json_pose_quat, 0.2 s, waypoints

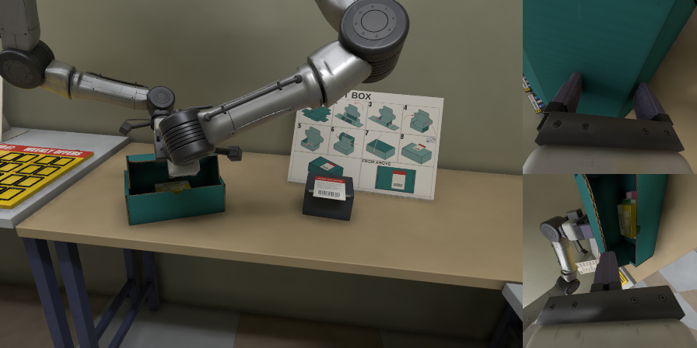R -95 -49 180, 82 19 -54, -52 -12 -84, 0. L 76 -10 101, -69 -16 -70, 69 16 -71, 81. Base. Camera -771 -123 457, 90 -14 -42, -13 -99 5
{"right": {"position": [-0.095, -0.049, 0.180], "rotation": [0.376, -0.686, 0.546, -0.299], "gripper": 0.000}, "left": {"position": [0.076, -0.010, 0.101], "rotation": [0.240, -0.574, -0.723, 0.300], "gripper": 0.081}, "base": [0.000, 0.000, 0.000]}

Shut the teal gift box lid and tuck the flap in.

{"right": {"position": [-0.095, -0.051, 0.157], "rotation": [0.365, -0.689, 0.552, -0.294]}, "left": {"position": [0.075, -0.011, 0.100], "rotation": [0.238, -0.573, -0.725, 0.299]}}
